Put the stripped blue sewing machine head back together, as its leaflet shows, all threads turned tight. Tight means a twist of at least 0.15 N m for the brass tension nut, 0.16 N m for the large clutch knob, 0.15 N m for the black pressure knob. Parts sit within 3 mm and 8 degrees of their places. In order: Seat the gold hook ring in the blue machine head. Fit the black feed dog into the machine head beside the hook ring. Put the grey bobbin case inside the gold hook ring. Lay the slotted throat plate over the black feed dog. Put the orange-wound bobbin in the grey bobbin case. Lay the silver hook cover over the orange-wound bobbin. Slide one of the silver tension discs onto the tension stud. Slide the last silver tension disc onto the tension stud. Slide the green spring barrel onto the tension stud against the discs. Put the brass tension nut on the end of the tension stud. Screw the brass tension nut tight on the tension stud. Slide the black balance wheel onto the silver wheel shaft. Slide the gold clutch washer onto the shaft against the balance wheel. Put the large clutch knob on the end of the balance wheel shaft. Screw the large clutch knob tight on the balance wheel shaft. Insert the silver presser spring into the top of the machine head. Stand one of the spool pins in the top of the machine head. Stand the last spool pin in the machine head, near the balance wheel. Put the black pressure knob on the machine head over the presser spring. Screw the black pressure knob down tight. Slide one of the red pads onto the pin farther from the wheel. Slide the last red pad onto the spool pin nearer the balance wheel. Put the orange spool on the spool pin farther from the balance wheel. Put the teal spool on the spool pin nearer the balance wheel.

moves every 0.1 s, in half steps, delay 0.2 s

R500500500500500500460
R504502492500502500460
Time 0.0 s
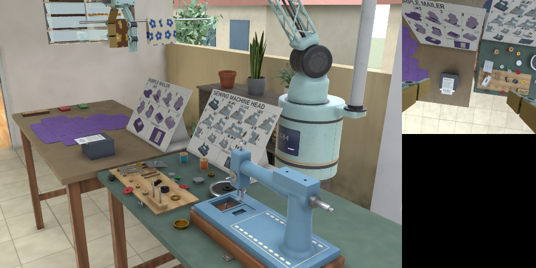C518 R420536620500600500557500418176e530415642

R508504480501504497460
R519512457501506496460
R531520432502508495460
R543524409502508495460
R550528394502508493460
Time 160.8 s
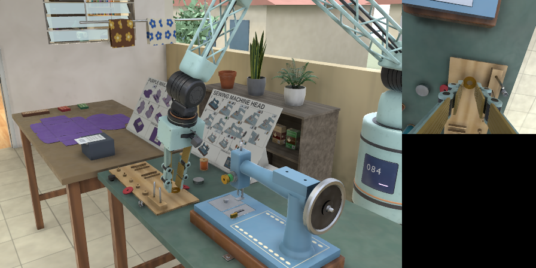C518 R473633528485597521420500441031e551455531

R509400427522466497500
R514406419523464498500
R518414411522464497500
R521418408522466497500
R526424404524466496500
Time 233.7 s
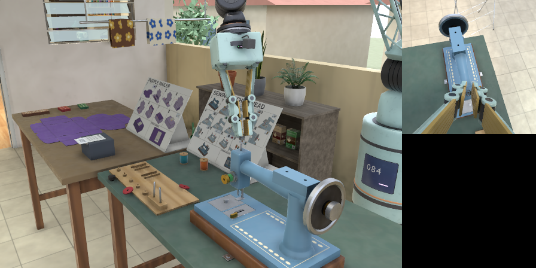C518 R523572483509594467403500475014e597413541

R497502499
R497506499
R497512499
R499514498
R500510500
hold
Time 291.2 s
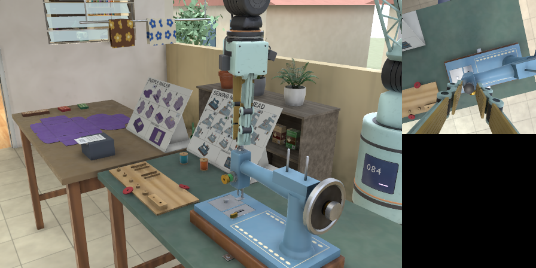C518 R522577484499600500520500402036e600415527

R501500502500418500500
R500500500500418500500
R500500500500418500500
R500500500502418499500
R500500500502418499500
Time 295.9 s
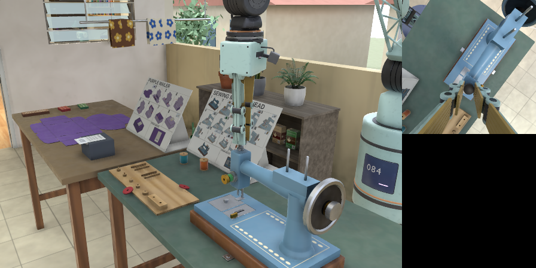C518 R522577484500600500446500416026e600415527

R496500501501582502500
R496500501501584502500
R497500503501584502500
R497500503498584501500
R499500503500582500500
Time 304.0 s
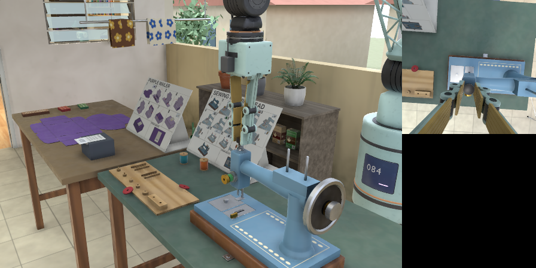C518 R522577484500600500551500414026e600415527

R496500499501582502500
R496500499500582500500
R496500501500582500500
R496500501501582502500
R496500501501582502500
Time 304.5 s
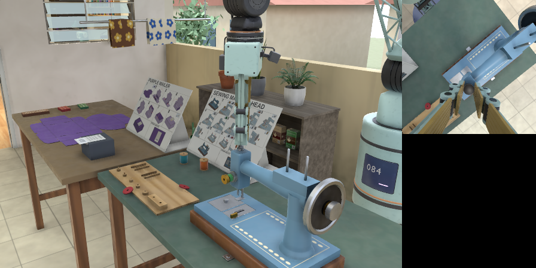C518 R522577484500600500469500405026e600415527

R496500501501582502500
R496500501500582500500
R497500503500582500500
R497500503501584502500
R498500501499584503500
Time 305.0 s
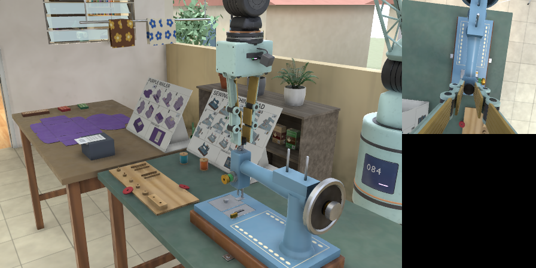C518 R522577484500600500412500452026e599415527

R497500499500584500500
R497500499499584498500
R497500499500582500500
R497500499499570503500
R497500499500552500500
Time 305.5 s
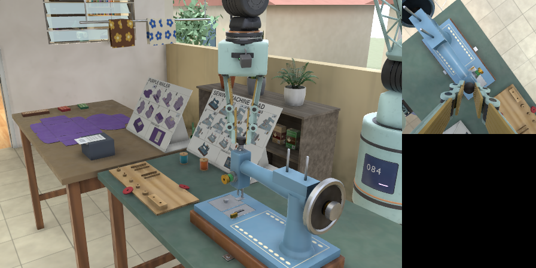C518 R522577484501600500403501525025e599415527

R498500501500530500500
R498500501
R498500501501504502500
hold
hold
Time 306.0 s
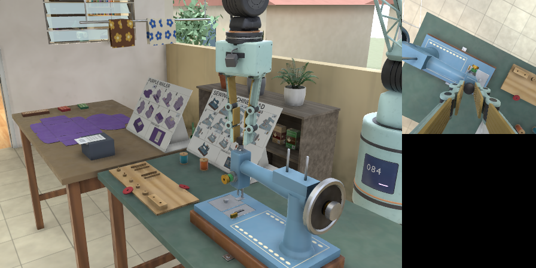C518 R522577484500600500420500560026e600415527

R498500501500514500500
R498500501498526501500
R498500501501520502500
R498500501501508502500
hold
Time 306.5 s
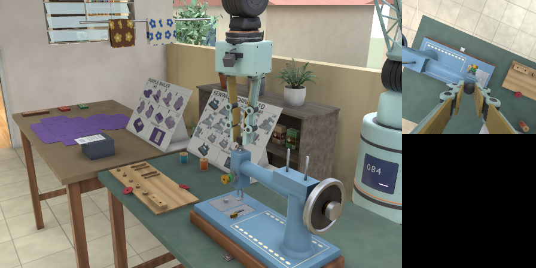C518 R522577484501600500426501568026e599415527

hold
R498500501500500500520
hold
hold
hold
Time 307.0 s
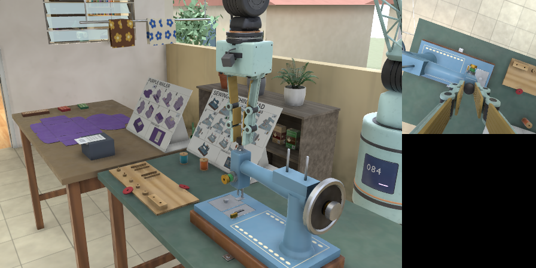C518 R522577484500600500429500570026e600415527

hold
hold
R500492500
R500480500
R498462501
R496442501500502500500
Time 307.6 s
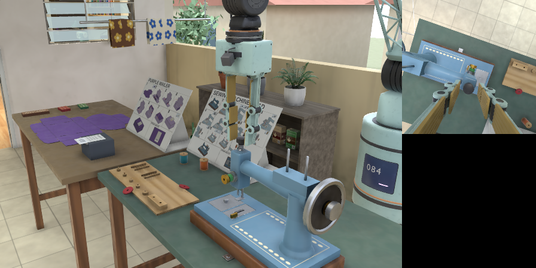C518 R522576484500600500429500570046e600415527

R473442514500504500500
R438460534500506500500
R405496550500506500500
R396524555500506500500
R396540555500504500500
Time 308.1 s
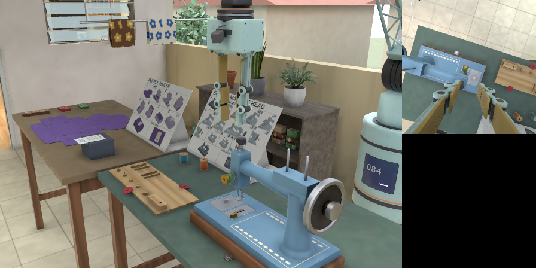C518 R513564489499600500431500572046e602412532

R396552555501504502500
R398558554499506504500
R404560552
R404562552502504506500
R406566552502504506500
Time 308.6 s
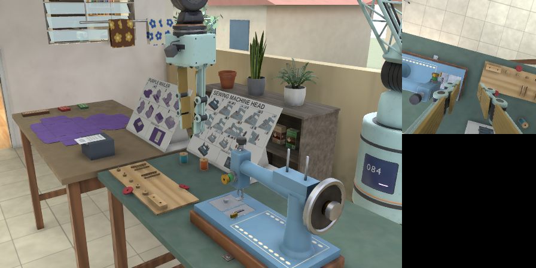C518 R487576502501600499434502575046e581425535

R408568553500504506500
R408570553500504506500
R408574553500504506500
R411578550499504504500
R415578553500504506500
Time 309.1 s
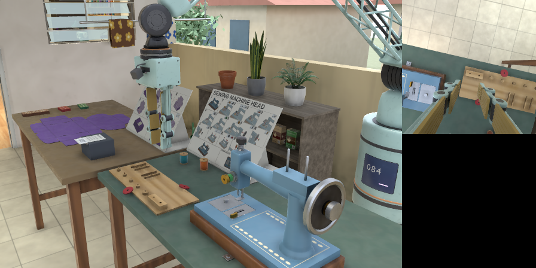C518 R462592516501600498437502578046e560442540

R416580550500504506500
R420584551500506506500
R422588550
R428592548500504506500
R437592545500504506500
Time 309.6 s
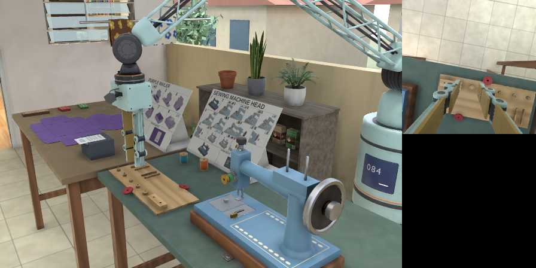C518 R442610527501600498440502580046e541464546

R452588540500504506500
R471574531500504506500
R486558520
R496540512502502506500
R501524508
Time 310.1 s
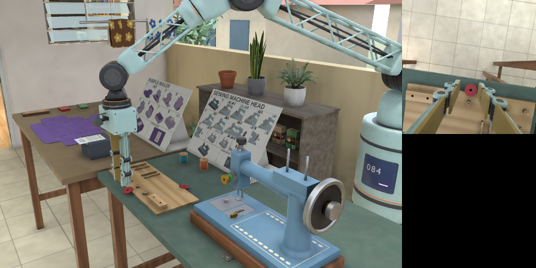C518 R428632538500600498443502582046e528486552

hold
hold
R500500500
hold
R500508500
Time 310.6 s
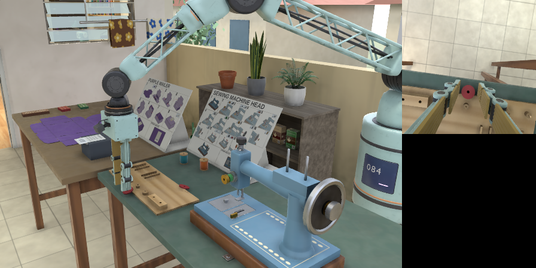C518 R428638540498600498443500582046e527488552

R503518501
R503526503
R506524504
R506516504
hold
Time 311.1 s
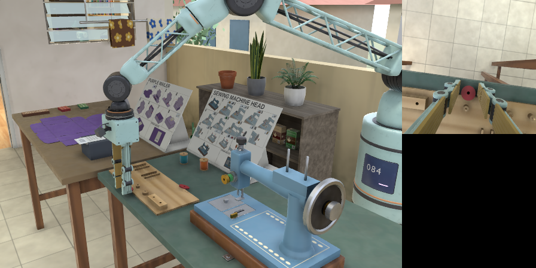C518 R428642540498600498443500582046e527490552

hold
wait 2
R498500501500500500485
hold
R500500500
hold
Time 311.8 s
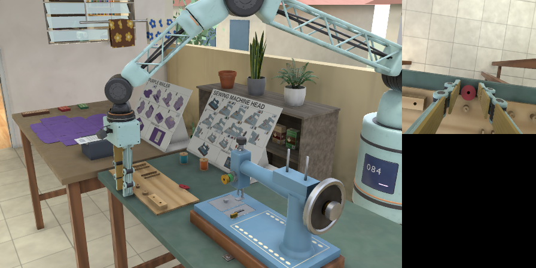C518 R429643540498600498443500582046e526490552

hold
hold
R500496500500500500495
R500490500
R500486500
R500484500
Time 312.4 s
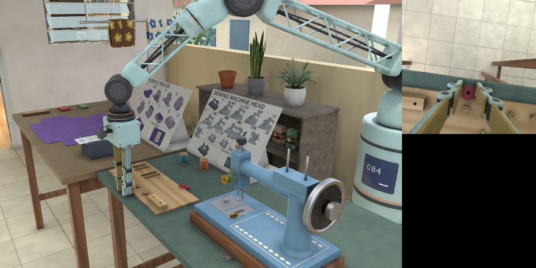C518 R429643540498600498443500582035e526490552

R500488500
hold
hold
hold
hold
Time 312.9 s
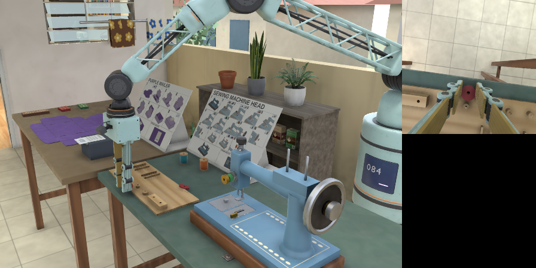C518 R429640540497600498443500582035e527488553

R500486500
R502470499
R513442489497490499500
R528424478495480498500
R549410464493476498500
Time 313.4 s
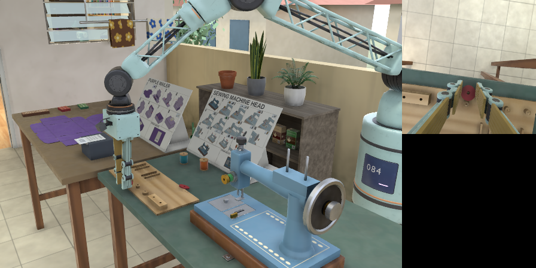C518 R429636540497600498443500582035e528486553

R564410452492476496500
R576414444494474494500
R581418440494474494500
R582424438494476494500
R584428437494478494500
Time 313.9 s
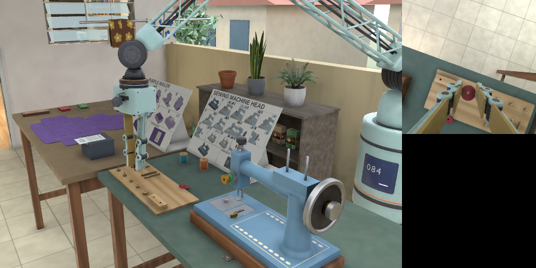C518 R442615530497600493428503569035e541464550

R585430434494478494500
R587432434492476494500
R589434433492476494500
R589438433492478496500
R589438433492478496500
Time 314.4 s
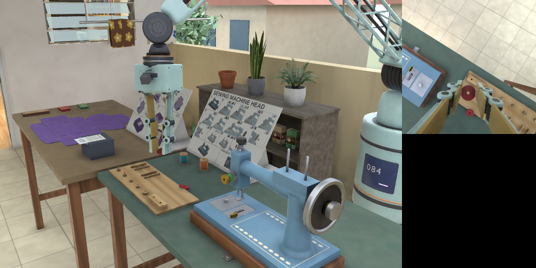C518 R467594512499599487414506550035e558443544

R591440432492478496500
R591442432492478496500
R592444430492478496500
R592444430492476496500
R592446430490476497500
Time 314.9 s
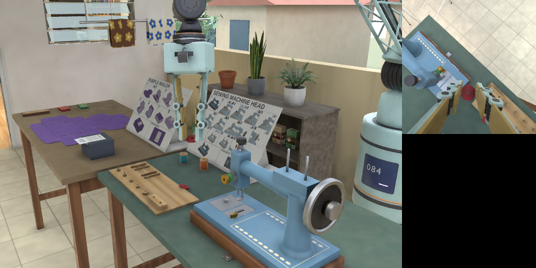C518 R488580497501598483406507534035e578426539

R594448429490476497500
R596452429490476497500
R597456426491474499500
R597460426489474499500
R600466427489472499500
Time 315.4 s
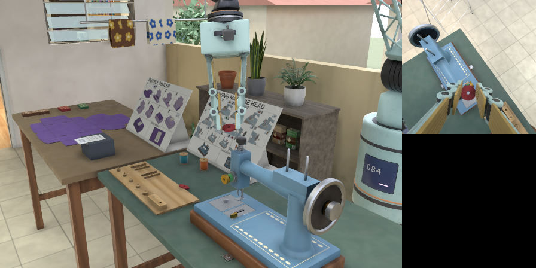C518 R515565477503597477401506510035e598414536

R596476429487470500500
R585494434488470502500
R570512446488472502500
R545530465489478499500
R520538485491486499500
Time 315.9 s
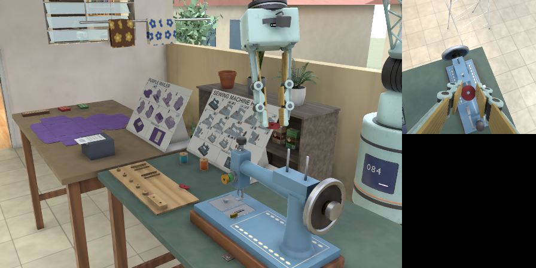C518 R540559459506595471401501485035e614407533

R505536496495492498500
R500526500
R500514500500500500500
hold
hold
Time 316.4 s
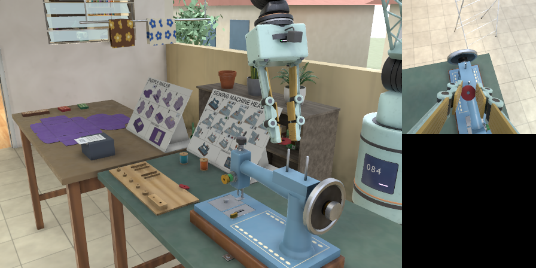C518 R544567456509594467403501475035e611409530

hold
hold
R501500491
R503502484
R506502475
R507502470497500499500
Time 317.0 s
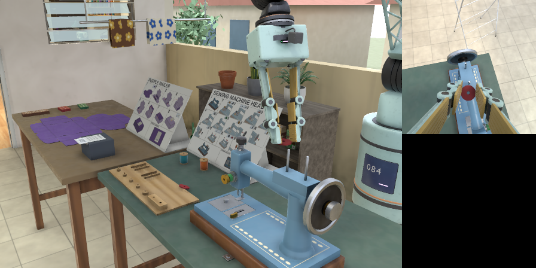C518 R544567455509594467403500475035e611409529

R506502475
R504502482
hold
hold
R500500500
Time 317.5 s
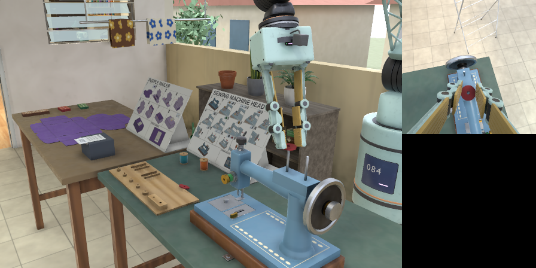C518 R545568449509594467403501475035e611410526

hold
hold
R500504500
R500508500
R498510501
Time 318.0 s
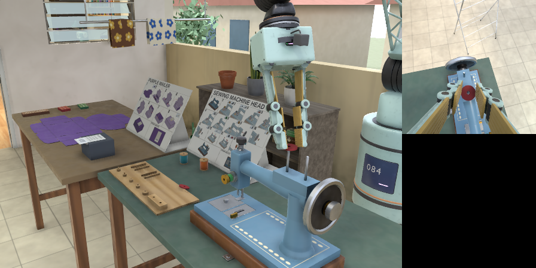C518 R546568449509594466403501475035e611410526

R498508501
R500504500
hold
hold
hold
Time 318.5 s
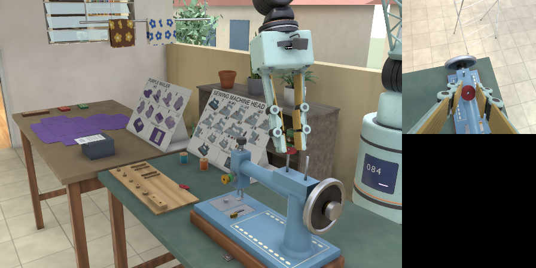C518 R546570449509594466403501475035e610410525

R500508500
R500518500
R498530501
R500536500
R500542500
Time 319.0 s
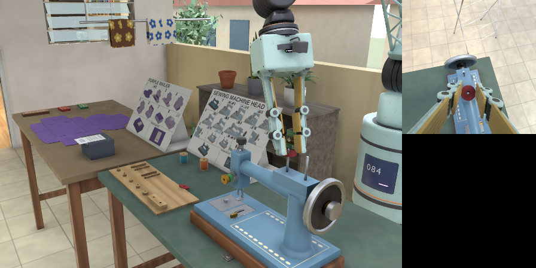C518 R545572449509594466403501475035e609411525

R500540500
R499530503
R501520502
R500510500
hold
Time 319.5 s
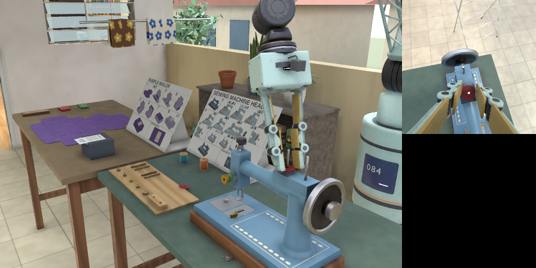C518 R545581449510594466403501475035e604415522

R500500500
hold
R500500500500500500511
hold
hold
hold
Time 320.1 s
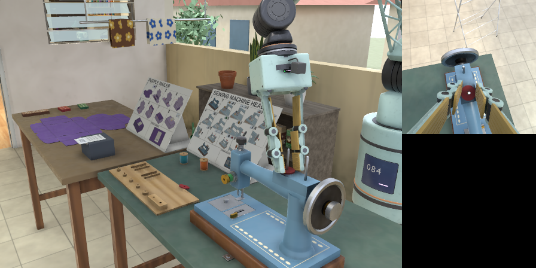C518 R545582449509594466403501475035e603415521

R500498500
R500488500
R500474500
R500458500
R500448500
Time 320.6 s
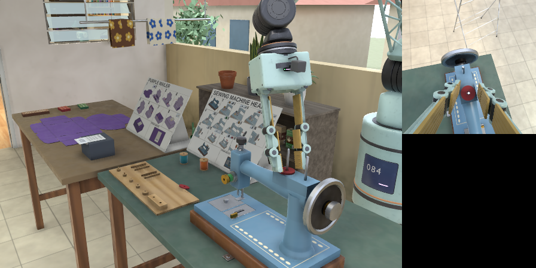C518 R545581449509594466403501475046e604415521

R500442500
R501440502501500497500
R493434511503508497500
R484430527507516495500
R470450559510524492500
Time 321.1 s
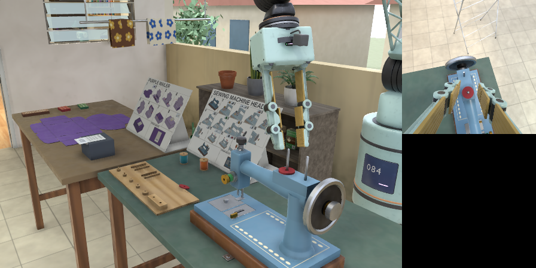C518 R545566449509594467403501476046e611410526

R452478587512530492500
R443506604512530492500
R444520608512528492500
R445536604513528494500
R444544602513526495500
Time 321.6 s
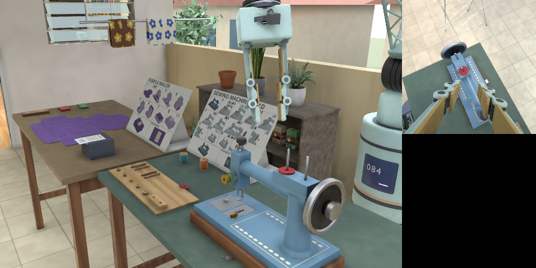C518 R535558469508596472400508500046e613406535

R446548601514526497500
R446554601514524497500
R449560596514524497500
R450562594513524500500
R451566591513524500500
